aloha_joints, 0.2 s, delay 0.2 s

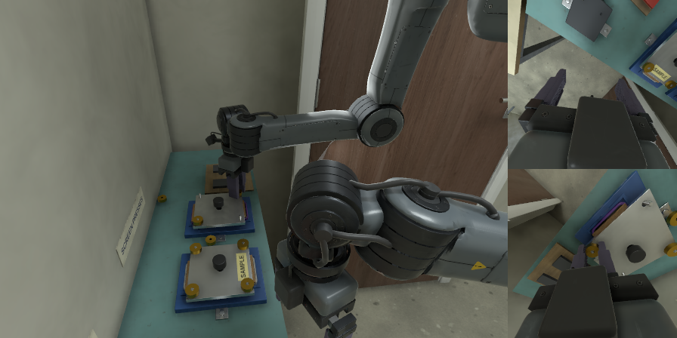R joints -4 2 24 94 71 -94 142, 300 -465 49, 0 0 -100, 83 56 0, 24. L joints 8 -7 -38 92 -3 -103 42, 390 -42 129, 0 0 -100, 0 -100 0, 94. Torso joints 574. Base. Camera 557 123 517, -40 -75 -53, -88 47 -1
[0.140, -0.125, -0.662, 1.603, -0.055, -1.790, 0.726, 1.00, -0.065, 0.040, 0.416, 1.636, 1.234, -1.638, 2.476, 0.26, 0.574, 0.000, 0.000, 0.000]

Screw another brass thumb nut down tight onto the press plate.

[0.140, -0.125, -0.661, 1.603, -0.056, -1.790, 0.725, 1.00, -0.064, 0.041, 0.415, 1.635, 1.239, -1.639, 2.483, 0.40, 0.574, 0.000, 0.000, 0.000]
